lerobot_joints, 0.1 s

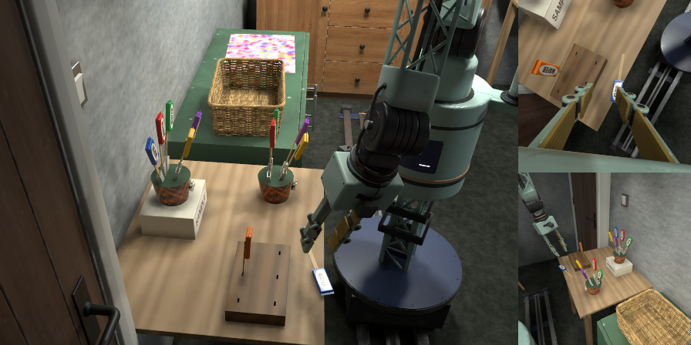R joints -2 40 115 -36 33 -7, 706 -81 932, -3 -32 -95, -66 72 -22, 54. Torso joints 162. Base. Camera 1433 158 1687, -70 -38 -61, -48 88 1
{"j1.pos": -2.2, "j2.pos": 39.7, "j3.pos": 115.5, "j4.pos": -35.6, "j5.pos": 32.7, "j6.pos": -7.4, "grip.pos": 31, "t1.pos": 161.8, "forward.pos": 0.0, "left.pos": 0.0, "turn_left.pos": 0.0}

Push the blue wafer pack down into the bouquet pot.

{"j1.pos": -4.9, "j2.pos": 45.1, "j3.pos": 107.5, "j4.pos": -31.5, "j5.pos": 45.0, "j6.pos": -10.1, "grip.pos": 31, "t1.pos": 161.7, "forward.pos": 0.1, "left.pos": 0.1, "turn_left.pos": 0.0}
